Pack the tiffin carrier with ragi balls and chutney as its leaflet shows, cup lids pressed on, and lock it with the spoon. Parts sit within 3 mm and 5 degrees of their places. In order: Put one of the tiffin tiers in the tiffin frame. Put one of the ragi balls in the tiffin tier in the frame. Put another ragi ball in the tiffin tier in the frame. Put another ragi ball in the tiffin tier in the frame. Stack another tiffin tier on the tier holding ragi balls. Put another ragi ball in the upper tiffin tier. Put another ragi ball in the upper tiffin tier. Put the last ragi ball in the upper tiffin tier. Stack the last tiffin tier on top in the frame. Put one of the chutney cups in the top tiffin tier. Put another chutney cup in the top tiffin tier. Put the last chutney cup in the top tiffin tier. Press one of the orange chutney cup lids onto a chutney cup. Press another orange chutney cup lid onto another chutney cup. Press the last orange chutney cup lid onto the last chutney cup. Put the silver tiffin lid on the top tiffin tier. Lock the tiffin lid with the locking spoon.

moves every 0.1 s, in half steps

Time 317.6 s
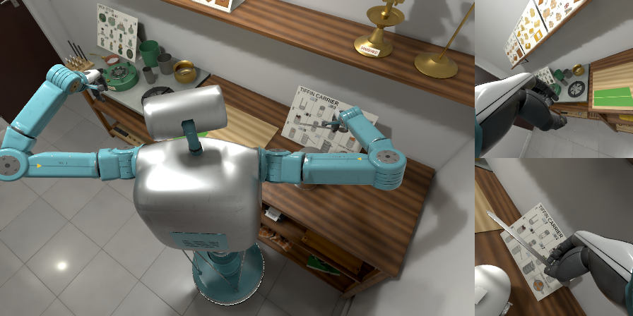C556 R597741440499600503522497597005t516537624i521557626m504557625e595671347 L367676443499599514509514401036t515478624i521428626m504427625e332660356

R577552438500496500500
R575554437500496500500
R575556437500496500500
R575556437500496500500
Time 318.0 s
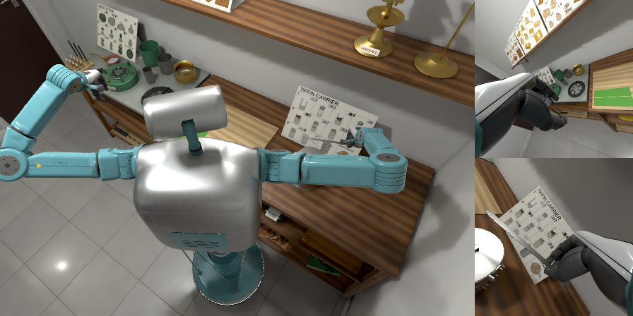C556 R611751429498600504520497598005t516537624i521558626m504557625e593668343 L367676443499599514509514401036t515478624i521428626m504427625e332660356

R575556437500496500500
R574556439500496500500
R573558441500494500500
R569556448500494500500
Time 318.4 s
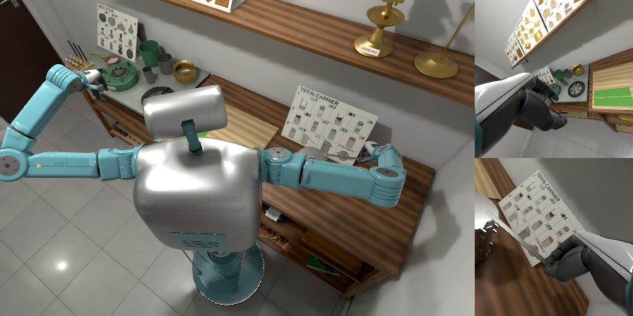C556 R629764414498600504517496599005t516537624i521558626m504557625e594679338 L367676443499599514509514401036t515478624i521428626m504427625e332660356

R548546484
R523532520
R507518527498498499500
hold
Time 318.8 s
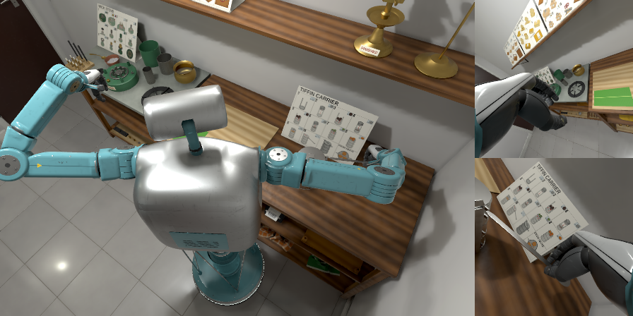C556 R634770416497600504515497599005t516537624i521558626m504557625e596685343 L367676443499599514509514401036t515478624i521428626m504427625e332660356

hold
hold
hold
hold
